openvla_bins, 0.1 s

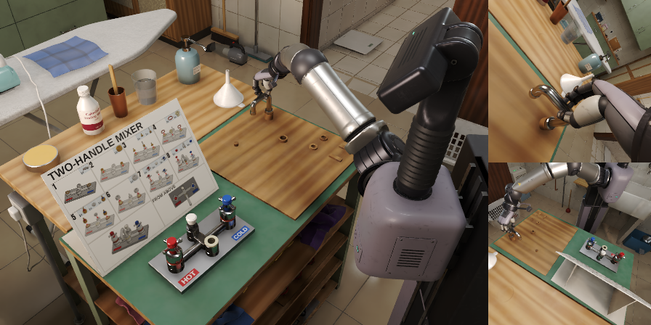R 63 -226 1558, 4 71 70, -77 -43 48, 12, tips 12 27 104, 19 51 105, 4 51 105, -8 35 48. Base. Camera 1000, -1 -74 -67

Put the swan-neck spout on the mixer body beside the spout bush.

128 128 128 128 128 128 0 128 128 128 128 128 128 128 128 128 128 129 127 128 128 128
